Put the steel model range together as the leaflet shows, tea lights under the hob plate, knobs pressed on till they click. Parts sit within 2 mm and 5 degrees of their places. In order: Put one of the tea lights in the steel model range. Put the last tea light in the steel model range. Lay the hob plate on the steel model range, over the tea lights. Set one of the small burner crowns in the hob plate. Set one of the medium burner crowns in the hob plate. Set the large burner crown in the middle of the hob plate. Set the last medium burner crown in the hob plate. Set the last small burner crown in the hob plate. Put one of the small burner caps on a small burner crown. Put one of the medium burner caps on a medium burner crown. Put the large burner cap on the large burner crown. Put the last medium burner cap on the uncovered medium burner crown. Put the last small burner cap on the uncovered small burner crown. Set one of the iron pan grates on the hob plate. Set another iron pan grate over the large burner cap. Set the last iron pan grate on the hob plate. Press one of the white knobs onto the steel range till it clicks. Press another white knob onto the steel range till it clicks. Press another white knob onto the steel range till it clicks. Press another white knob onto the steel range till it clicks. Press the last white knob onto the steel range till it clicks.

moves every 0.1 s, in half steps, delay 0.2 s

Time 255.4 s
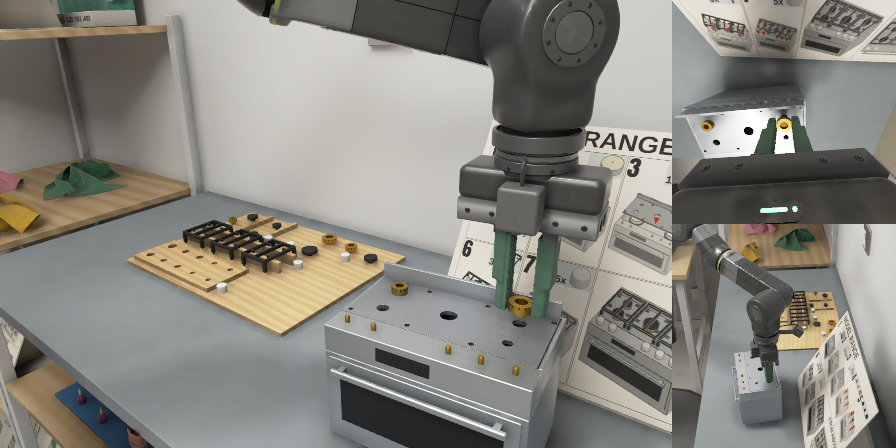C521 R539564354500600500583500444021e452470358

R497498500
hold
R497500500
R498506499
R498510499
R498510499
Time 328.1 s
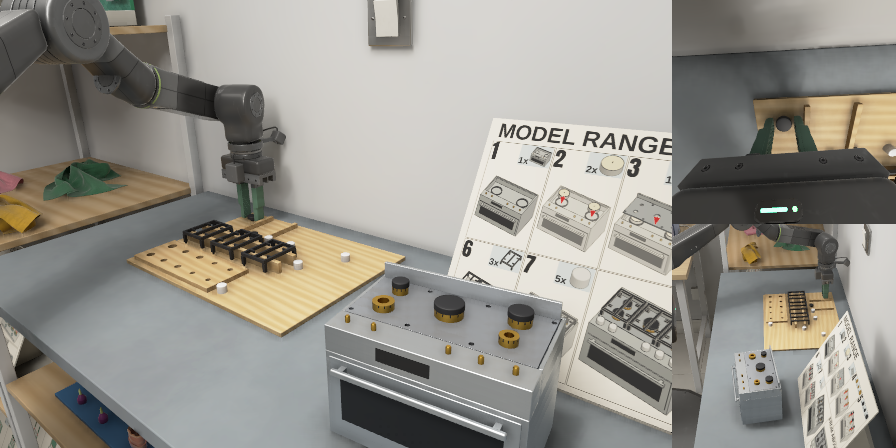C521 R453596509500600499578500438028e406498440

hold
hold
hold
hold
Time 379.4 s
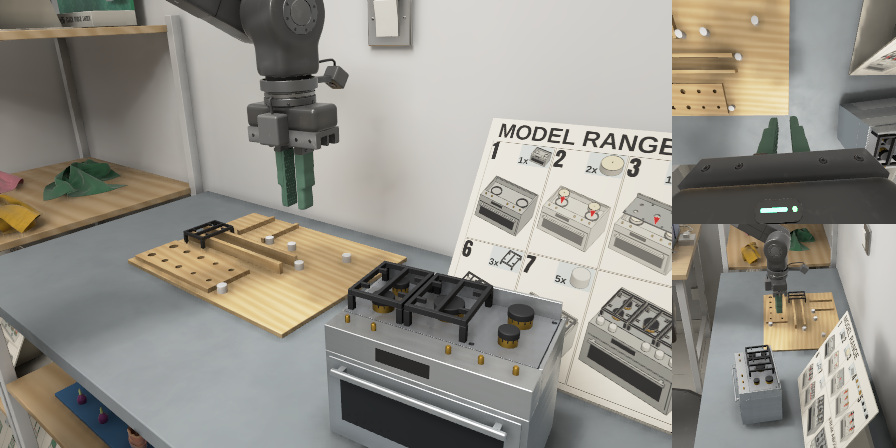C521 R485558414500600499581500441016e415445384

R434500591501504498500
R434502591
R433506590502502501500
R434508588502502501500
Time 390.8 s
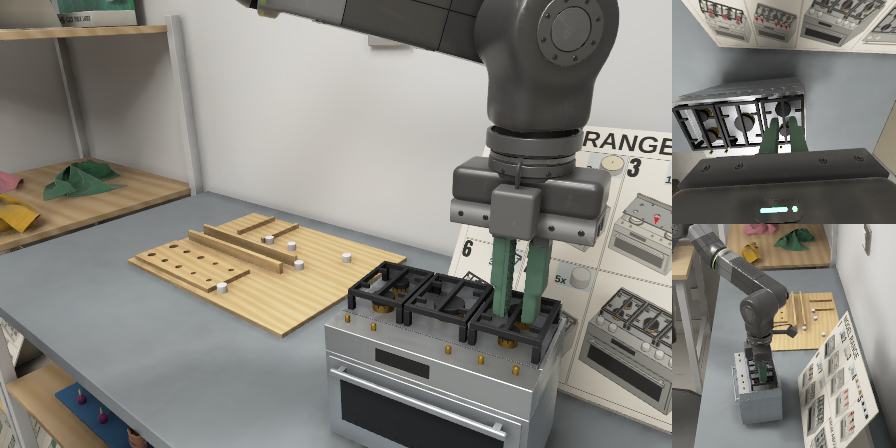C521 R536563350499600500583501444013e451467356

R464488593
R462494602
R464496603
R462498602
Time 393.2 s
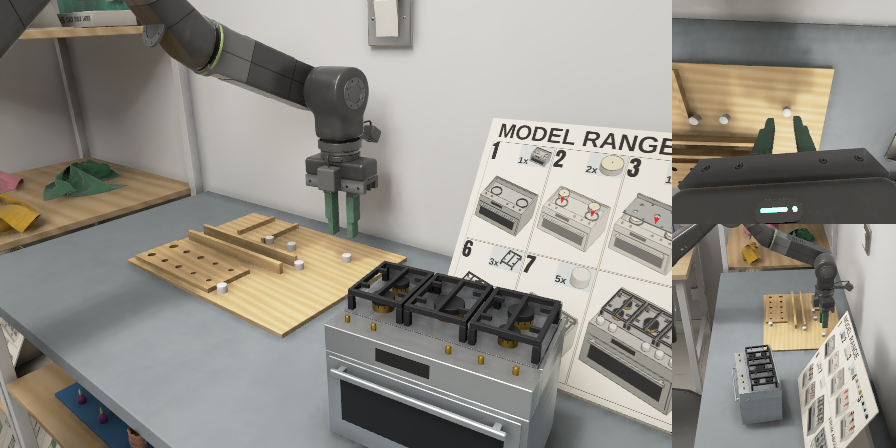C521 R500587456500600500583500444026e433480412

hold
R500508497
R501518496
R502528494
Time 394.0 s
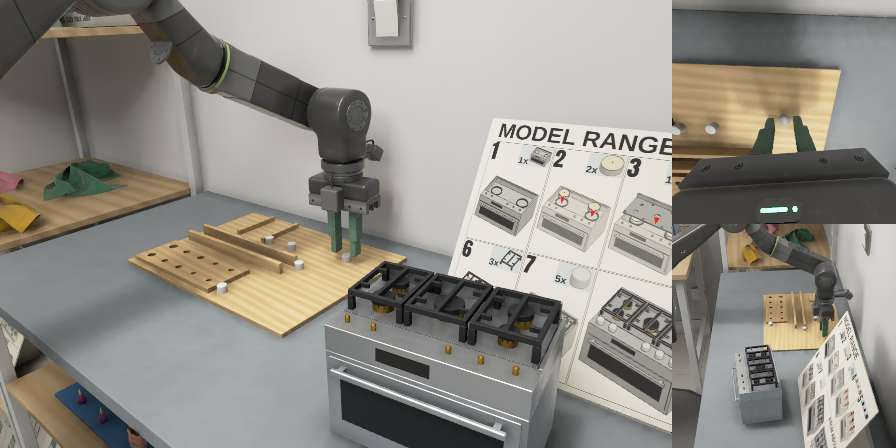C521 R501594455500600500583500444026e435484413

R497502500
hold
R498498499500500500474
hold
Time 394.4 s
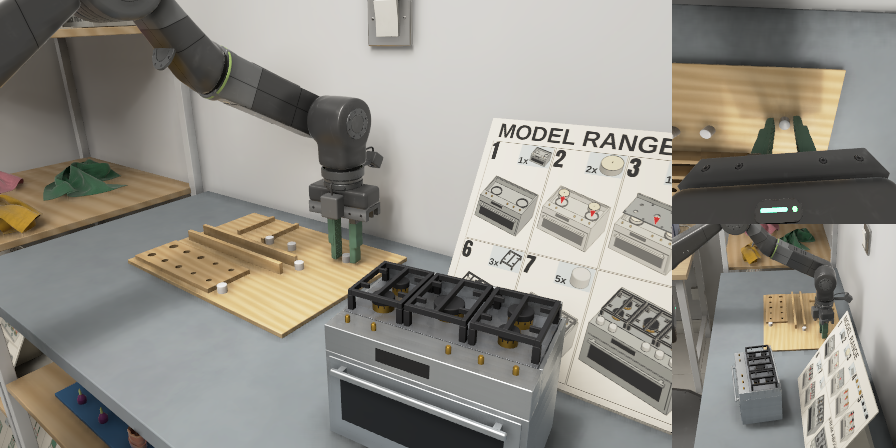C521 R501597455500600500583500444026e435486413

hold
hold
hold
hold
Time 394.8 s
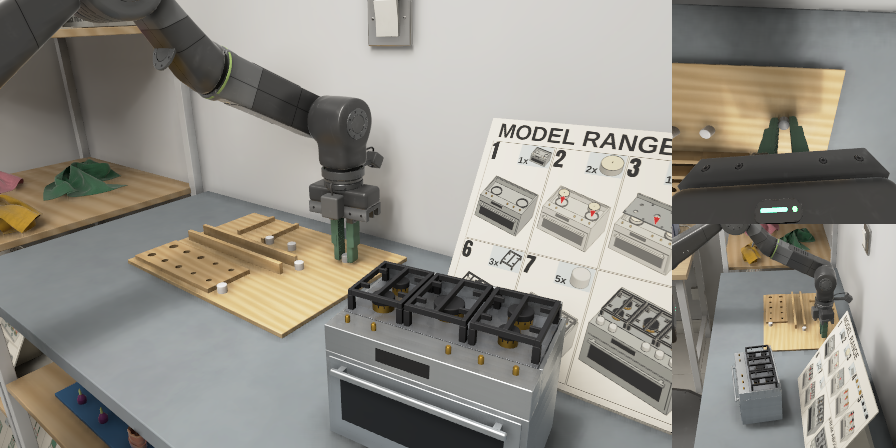C521 R501597455500600500583500444015e435486413

R498482499
R498464499
R498438496
R496418489
R497402476
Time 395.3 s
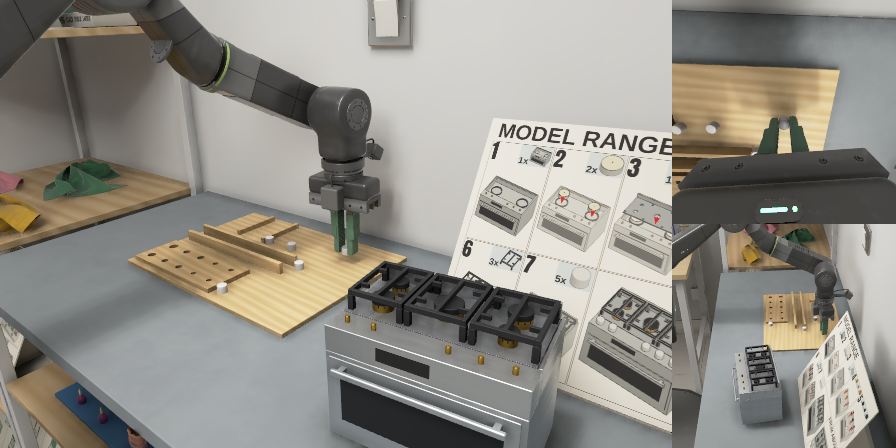C521 R501592455500600500583500444015e435484413

R497400458
R497410436
R497422421
R496438407
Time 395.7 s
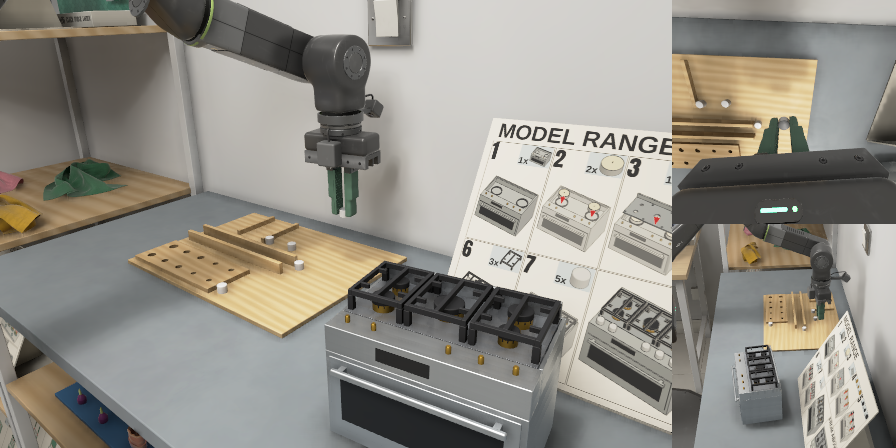C521 R501572448500600500583500444015e431472406

R497452397
R496468391
R498478390
R496486388
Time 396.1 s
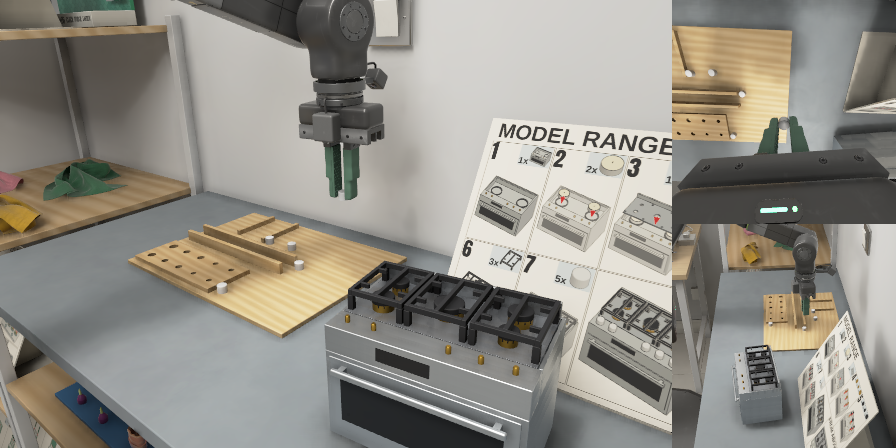C521 R500560428500600501583500444015e427458393

R495490387
R495496387
R497498387
R497498387
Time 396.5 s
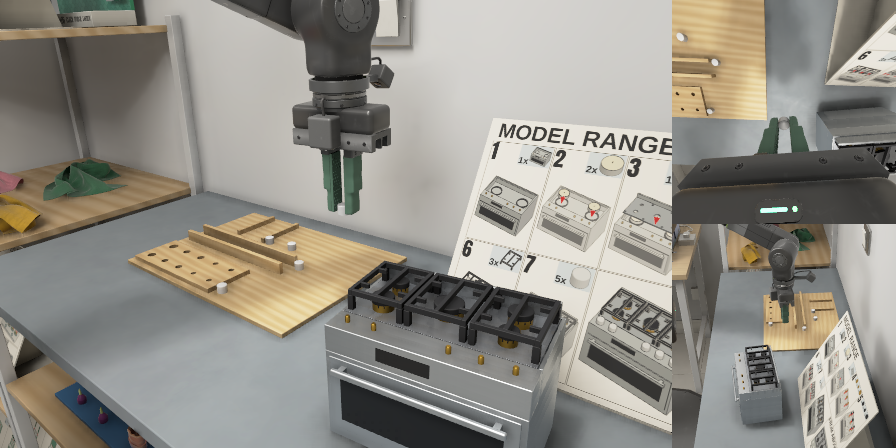C521 R500557404500600501583501444015e425450381

R495498387
R495500387
R496502388
R497508397
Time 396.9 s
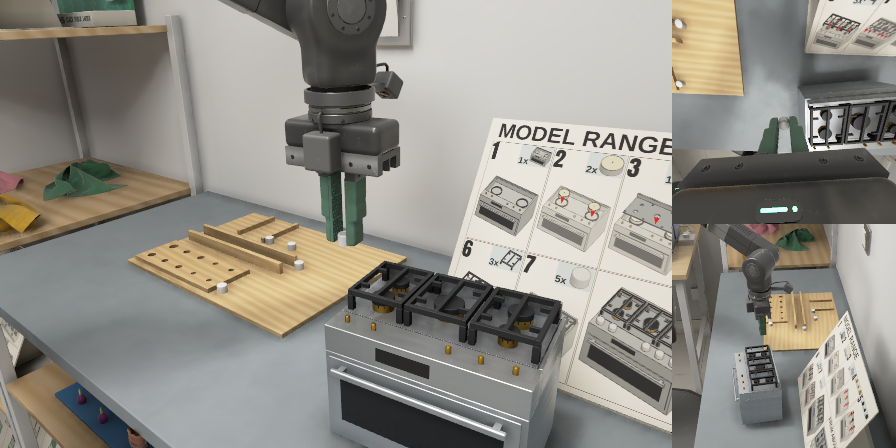C521 R500557383500600501583501444015e424446369

R496514412
R496522446
R498526477
R497518495
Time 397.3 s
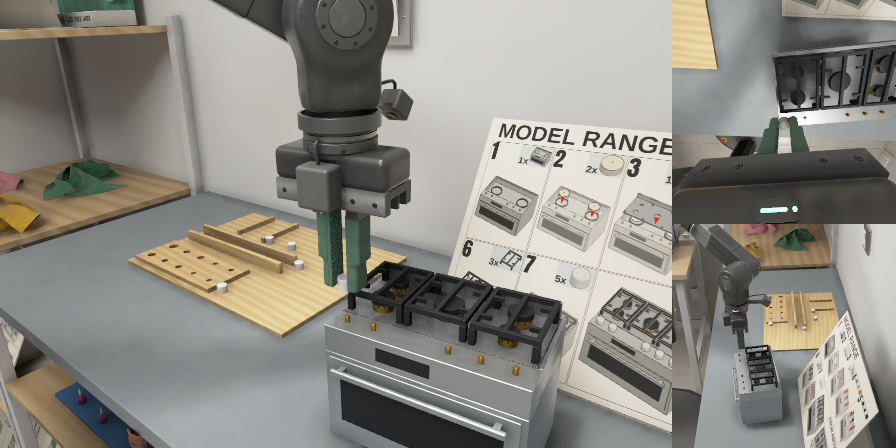C521 R499560359500600501583501444015e425445360

hold
hold
hold
R498504499
R498510499
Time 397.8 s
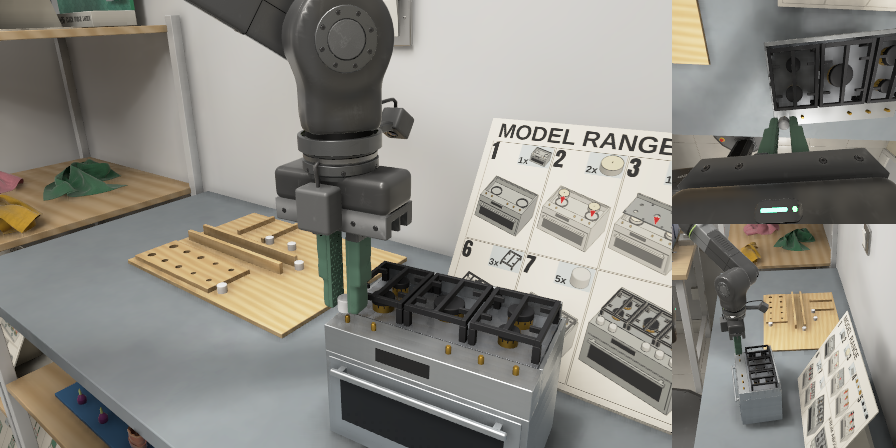C521 R499563358500600500583500444015e427446359

R498510499
R499508502
R497506500
R497506500
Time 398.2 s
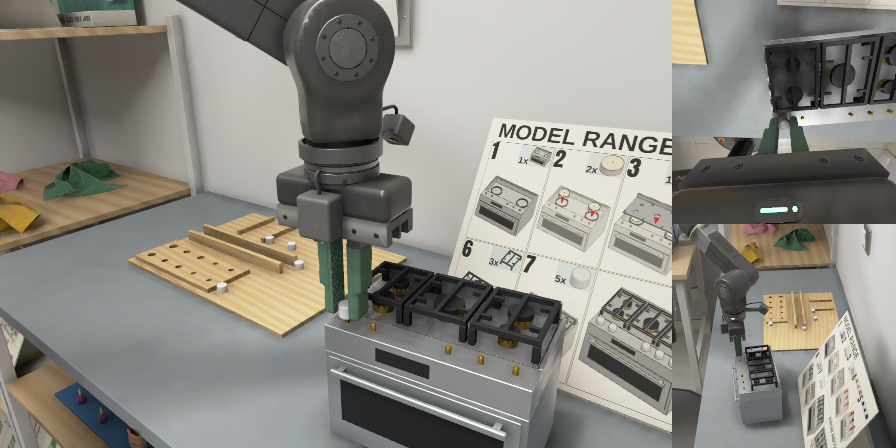C521 R499565358500600500583500444015e428446359

R498506499
R497508500
hold
R497504500
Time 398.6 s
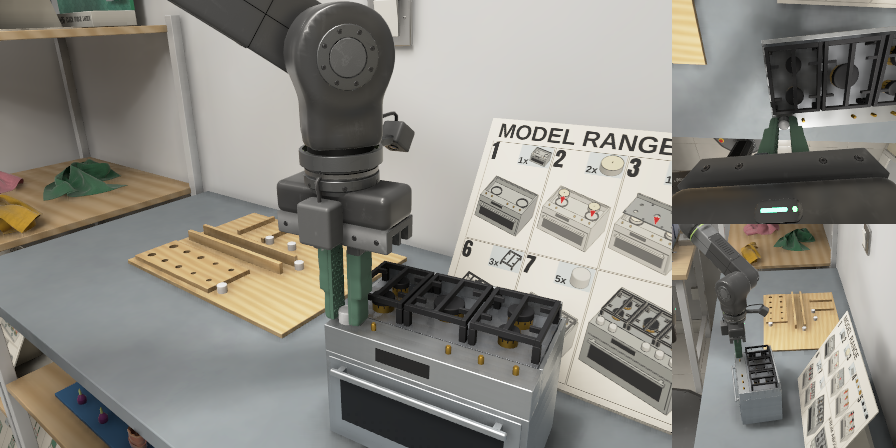C521 R499566358500600500583500444015e429447359

R497500500
R497496500
R497494500
hold
hold
R497496500500500500510
R497498500500500500504
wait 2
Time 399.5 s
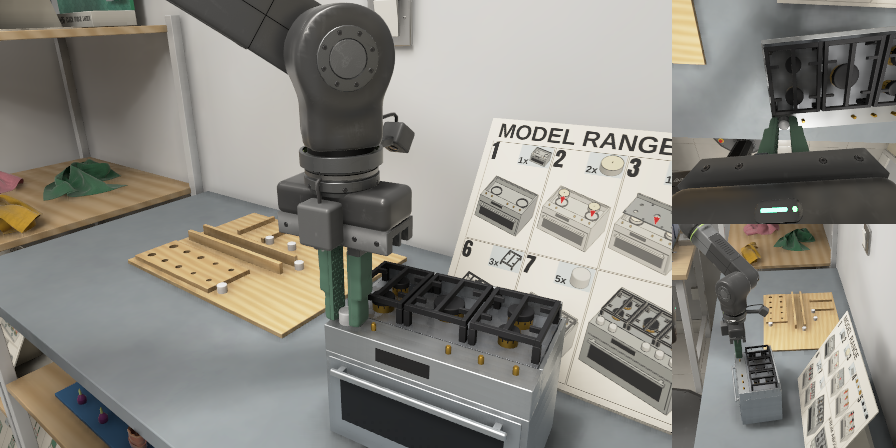C521 R499567358500600500583500444015e429447359

R497484500
R498470506
R491456532
R482452564500500500510
R477470588
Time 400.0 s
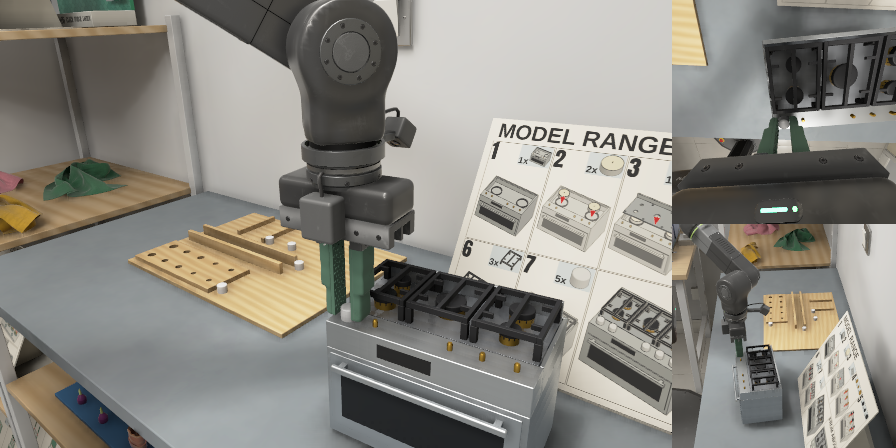C521 R500565358500600500583500444015e428447359

R478488602500500500500
R477496609
R475498611
R474498610
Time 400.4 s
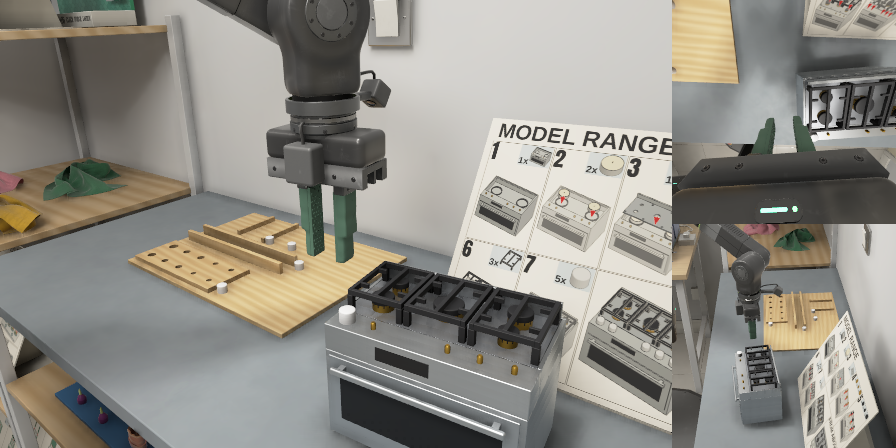C521 R495558378500600500583500444025e422444366

R475498608
R475498608
R474500610
R474500610
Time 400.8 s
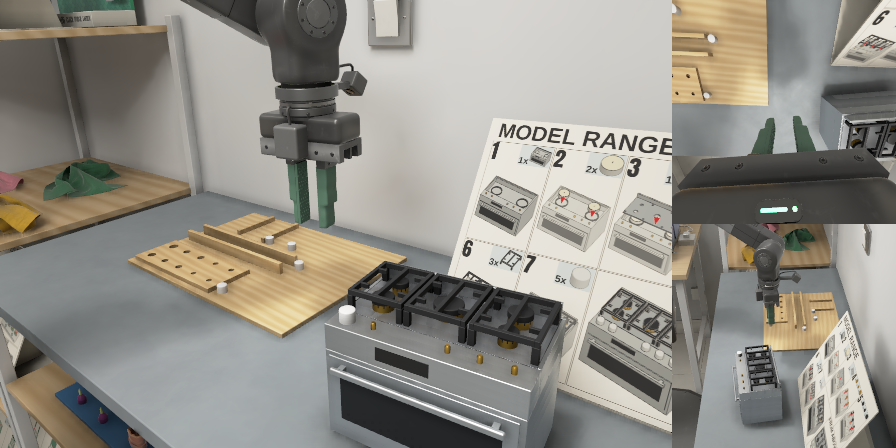C521 R490558402500600499583500444025e419445377

R475502608
R475504608
R475508608
R474512607
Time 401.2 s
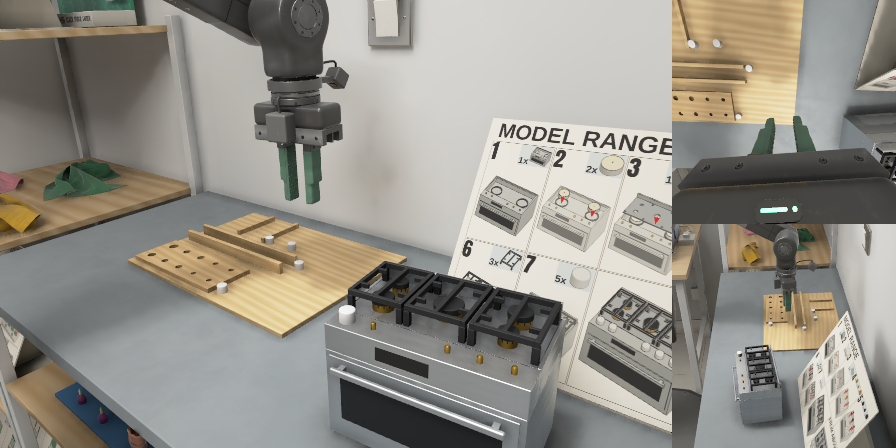C521 R485559426500600499583500444025e417448388

R475520605
R476530604
R477540599
R480554591
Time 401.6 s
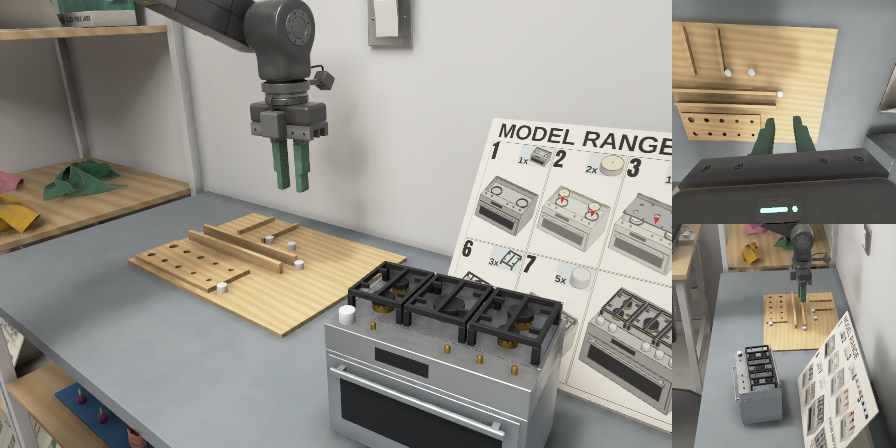C521 R481563449500600499583500444025e416455400

R481568577
R487578552
R494578529
R498562511
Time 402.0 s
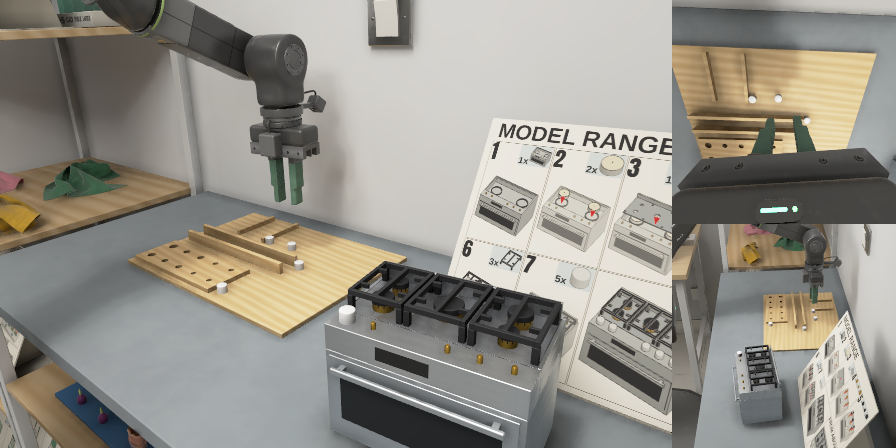C521 R477576467500600499583500444025e417467413

R497540503
R498518499
hold
hold
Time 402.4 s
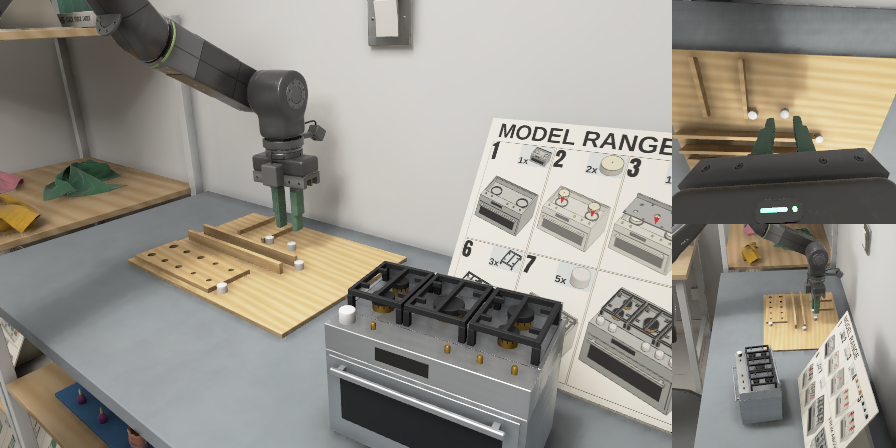C521 R476588470500600500583500444025e419475419

hold
hold
hold
R500498497
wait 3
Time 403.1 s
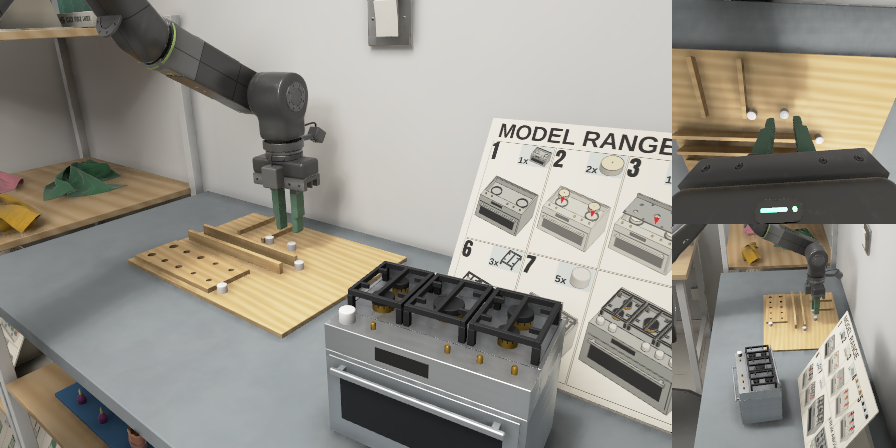C521 R476588470500600500583500444025e419475419

R498508499
R498518499
R498528499
R500532500
R498530499
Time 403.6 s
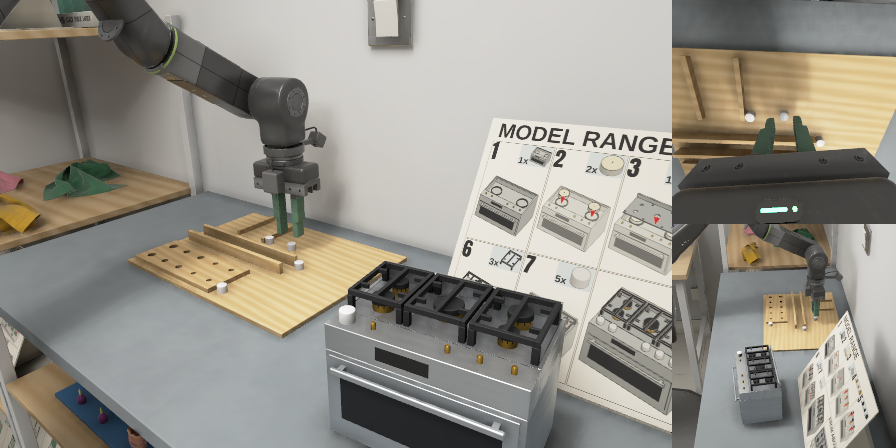C521 R476590470500600500583500444025e420477420

R498522499
hold
R498500499
R498498499500500500474
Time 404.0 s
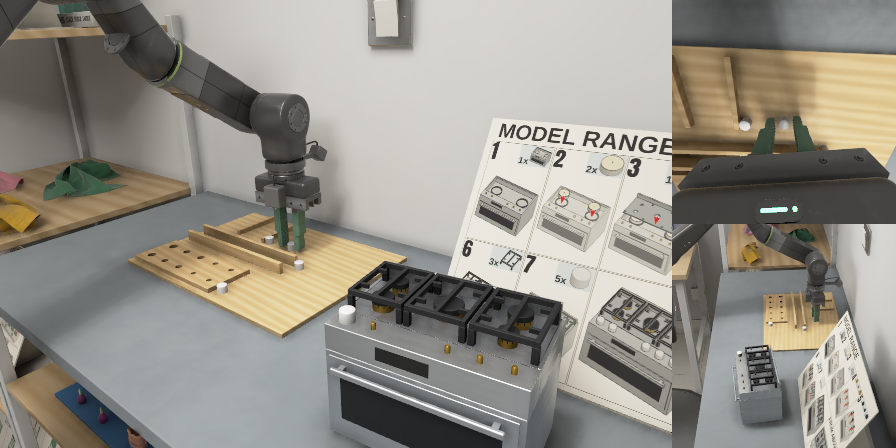C521 R476597470500600500583500444025e421480422

hold
hold
hold
hold
hold
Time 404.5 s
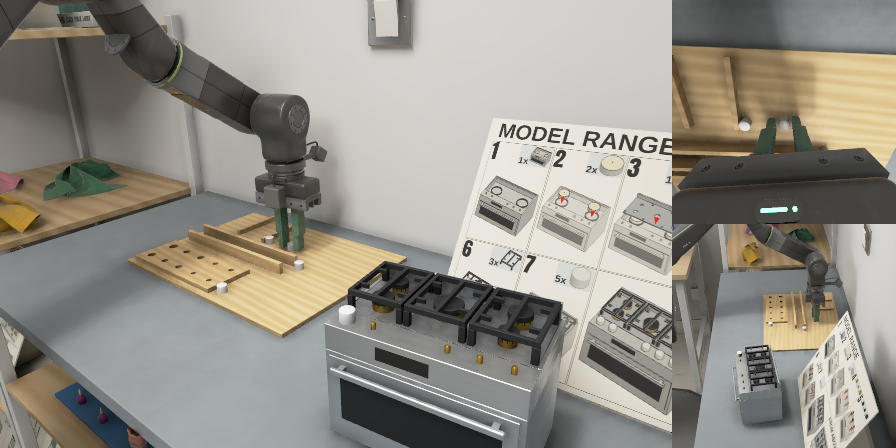C521 R476597470500600500583500444015e421480422

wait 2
R498484499
R498466499
R500440494
R502420489
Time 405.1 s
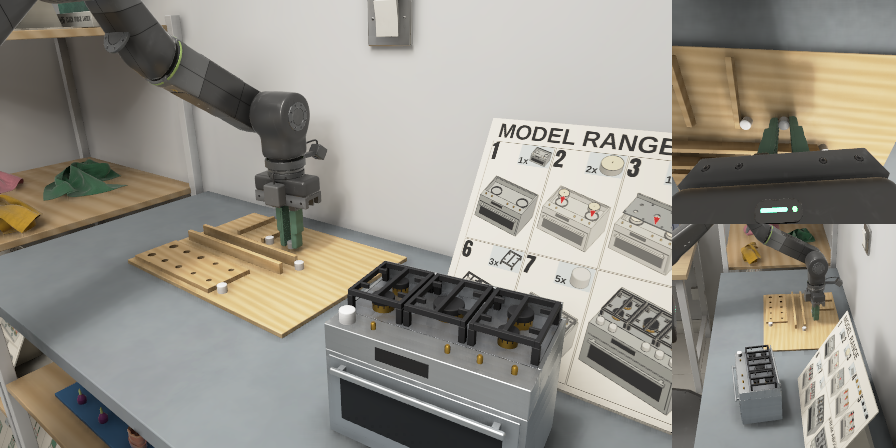C521 R476596470500600500583500444015e421480421

R505406473
R508404457
R512414437
R518426421
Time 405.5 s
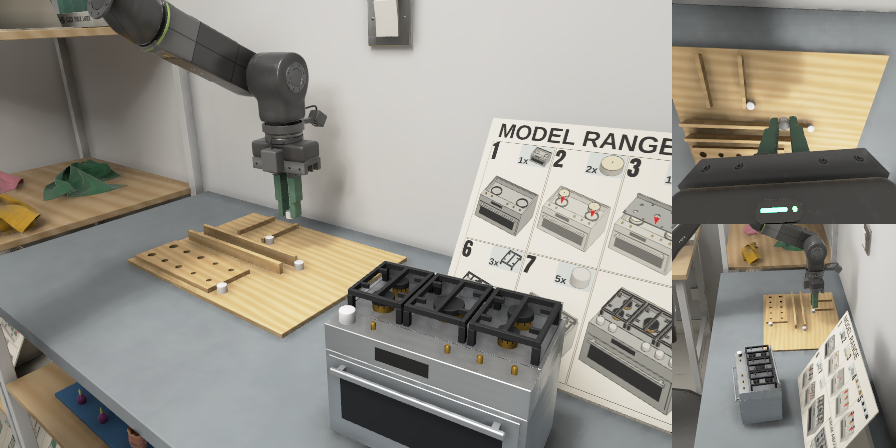C521 R477580467500600500583500444015e418470416

R523442409
R524454402
R522466398
R522472395
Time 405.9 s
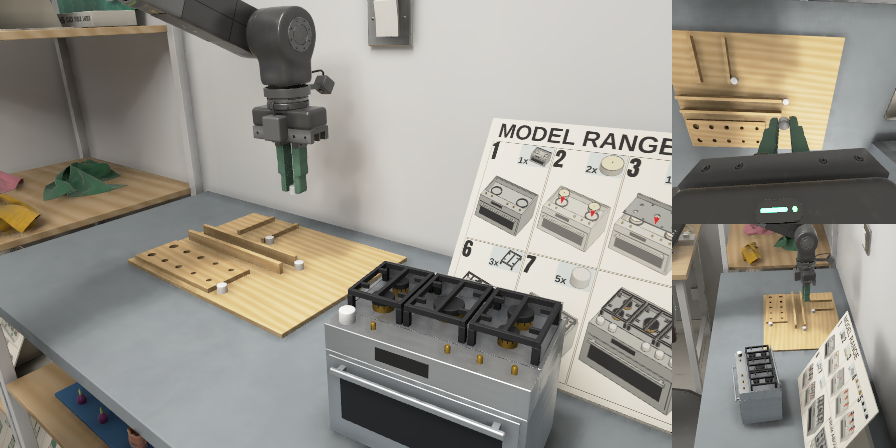C521 R482563449500600500583500444015e417458403

R525480392
R526486393
R526492393
R525494392
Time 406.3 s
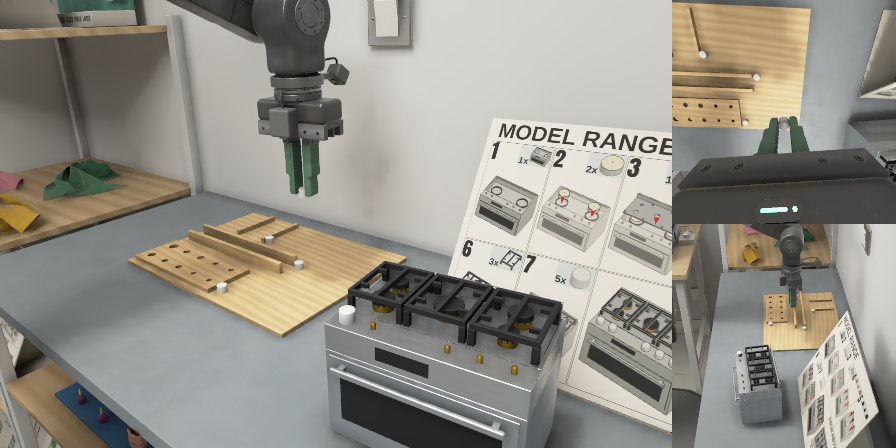C521 R487558426500600500583500444015e418450390

R523498391
R525498392
R525498392
R525498392
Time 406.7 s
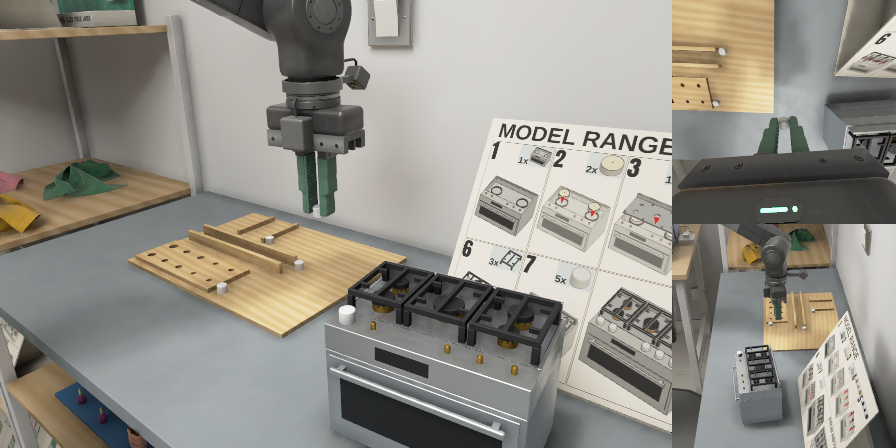C521 R493557403500600500583500444015e420446379

R525498392
R525498392
R523500393
R522504395
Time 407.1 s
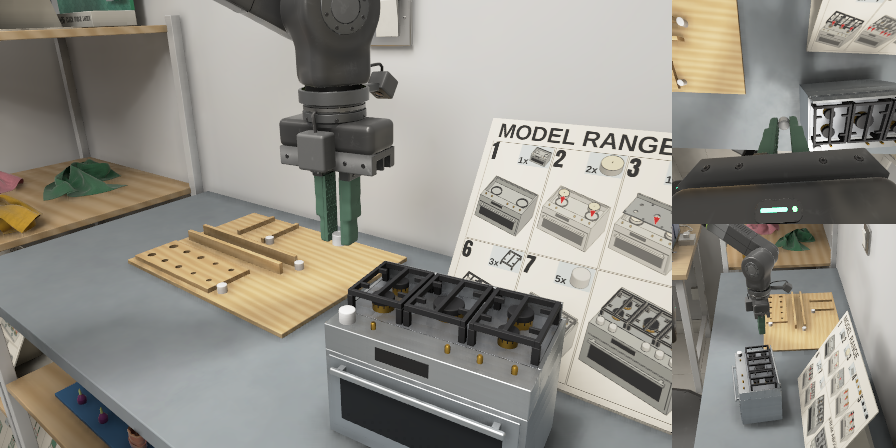C521 R499557380500600500583501444015e423445369

R520510404
R518516418
R512522450
R504524477
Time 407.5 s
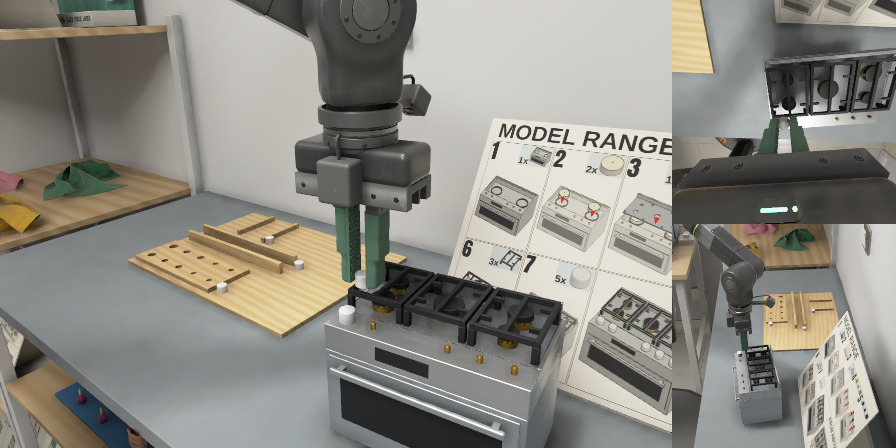C521 R504559358500600500583501444015e428446360

R498514496
R497504500
hold
hold
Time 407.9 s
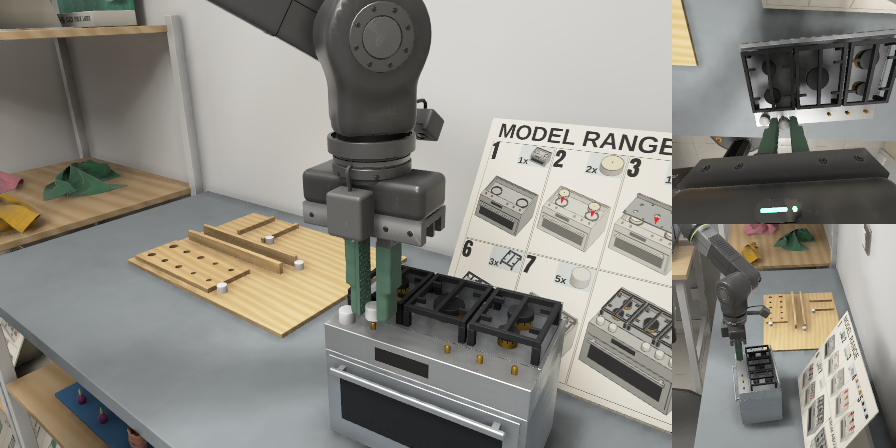C521 R505563354500600500583500444015e431448357

hold
hold
hold
R496498502
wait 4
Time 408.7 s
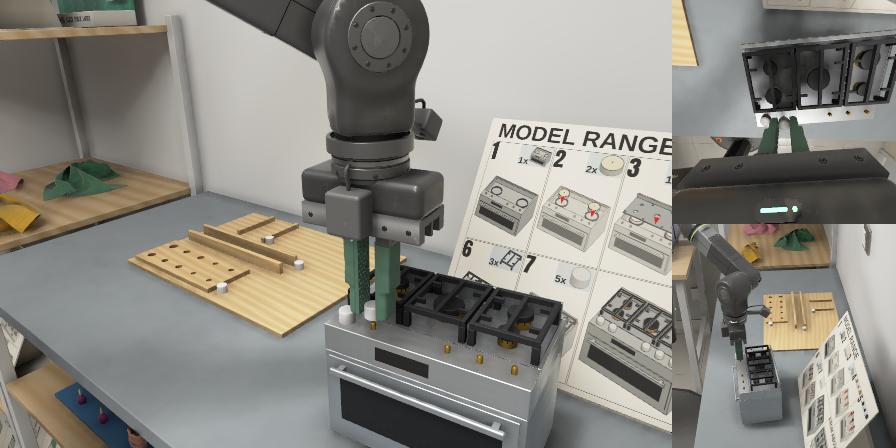C521 R505563354500600500583500444015e431448357

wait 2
R499504502
R499510502
R499510502
R497508500
R497508500
R497510500
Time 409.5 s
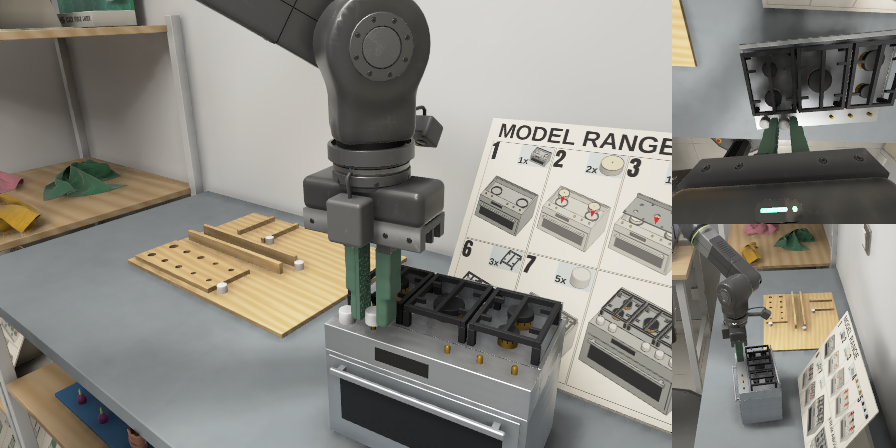C521 R505565354500600500583500444015e432449358

R498508499
R498508499
hold
hold
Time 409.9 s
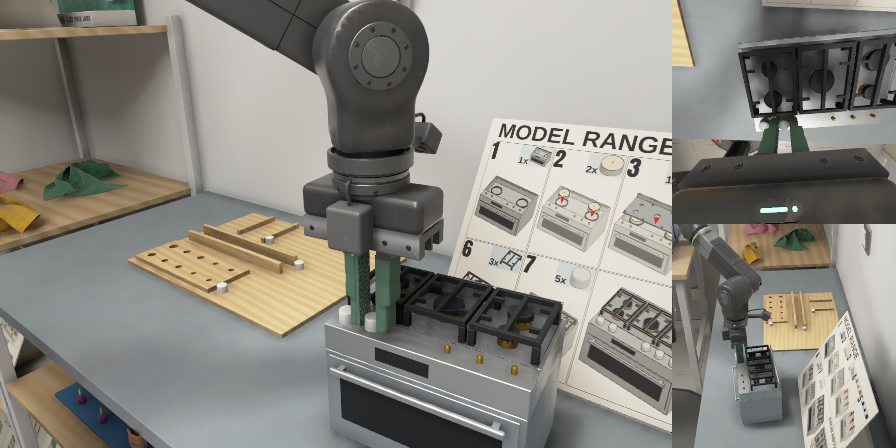C521 R505566354500600500583500444015e433450358

R499500502
R499496502
hold
R498494499
hold
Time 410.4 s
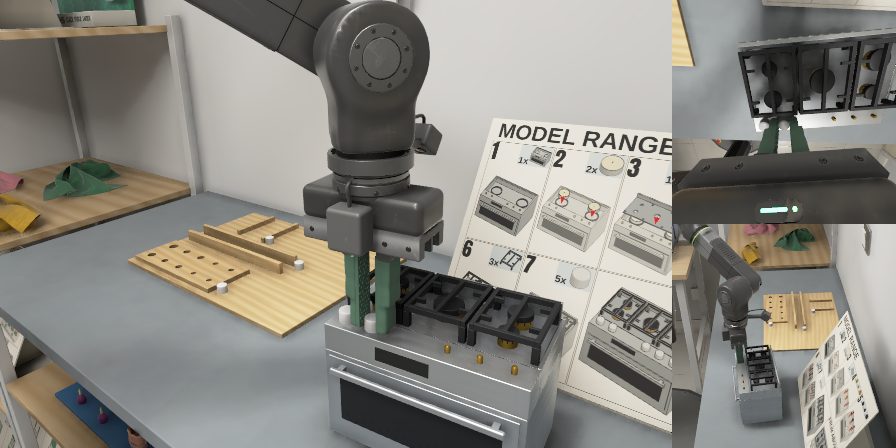C521 R505566354499600500583500444015e433450358

hold
R500496500498500499510
R500500500500500500504
hold
R500498500
R497486500
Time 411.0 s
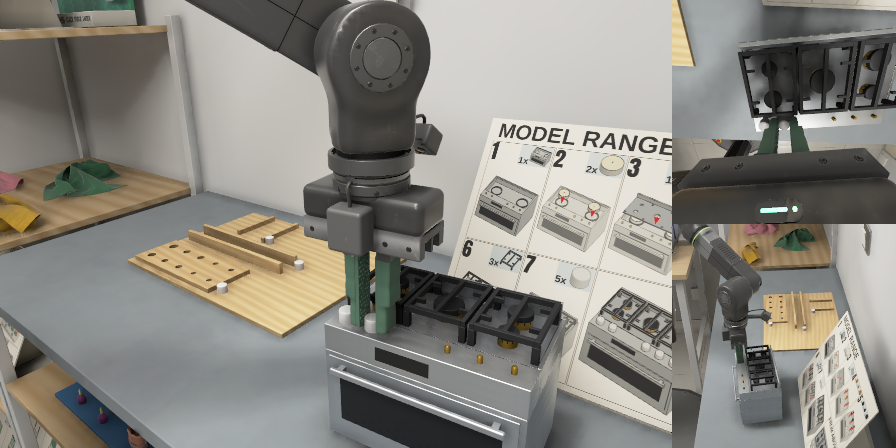C521 R505566354499600500583501444015e433450358

R493470505
R488464529
R483466559500498497507
R476476585498492499500
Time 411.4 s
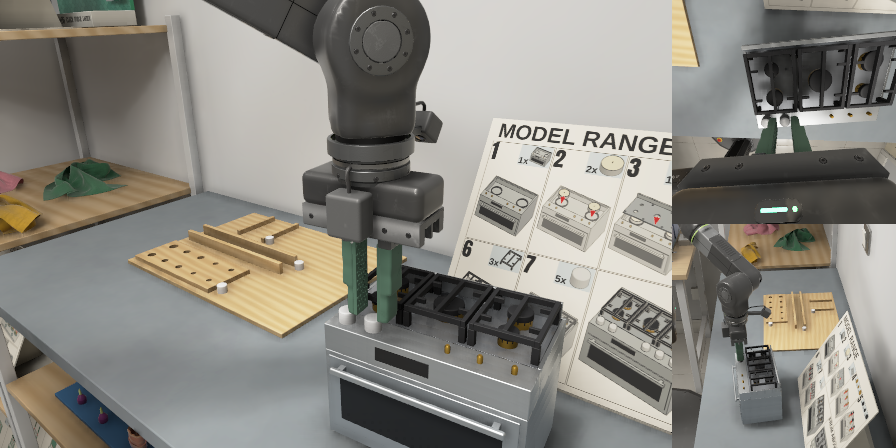C521 R505564354499600500583501444019e432449357

R472486600500486500500
R471494604502478501500
R471498604500470500500
R471498607500468500500
